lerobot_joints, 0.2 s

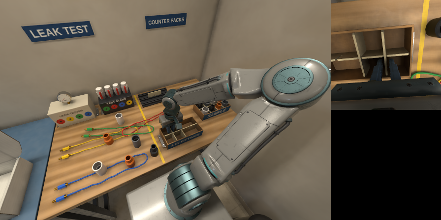R joints -86 -38 -85 141 -49 55 37, 341 -82 41, 0 0 -100, 2 100 0, 16. Torso joints 444. Base. Head -26 46. Camera -4 115 607, 63 -30 -72, -43 -90 0
{"j1.pos": -85.8, "j2.pos": -37.8, "j3.pos": -85.0, "j4.pos": 141.1, "j5.pos": -48.8, "j6.pos": 54.6, "j7.pos": 37.0, "grip.pos": 14, "t1.pos": 444.5, "forward.pos": 0.0, "left.pos": 0.0, "turn_left.pos": 0.0, "pan.pos": -25.7, "tilt.pos": 45.8}

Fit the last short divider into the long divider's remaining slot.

{"j1.pos": -84.9, "j2.pos": -37.8, "j3.pos": -83.6, "j4.pos": 140.7, "j5.pos": -47.9, "j6.pos": 55.5, "j7.pos": 36.4, "grip.pos": 14, "t1.pos": 444.6, "forward.pos": 0.0, "left.pos": 0.0, "turn_left.pos": 0.0, "pan.pos": -25.8, "tilt.pos": 45.9}
